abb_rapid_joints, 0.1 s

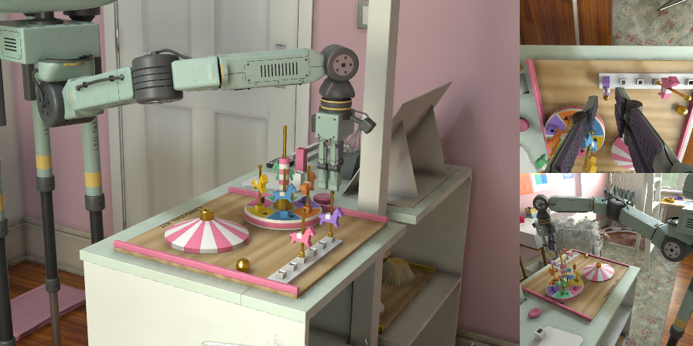R joints 7 106 -94 62 -74 94 41, 809 263 917, 0 0 -100, 23 -97 0, 25. Torso joints 616. Base. Camera 1714 -915 1364, -66 70 -28, 72 69 1
MoveAbsJ [7.3,105.6,-94.1,62.0,-74.0,93.9,41.3], vmax, fine, tool0;
g_MoveTo 25.1;
Set_torso [616.2];
Set_base [0.0,0.0,0.0];

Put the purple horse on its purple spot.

MoveAbsJ [7.4,105.4,-94.3,62.3,-74.2,93.6,41.4], vmax, fine, tool0;
Set_base [-0.2,0.0,0.0];
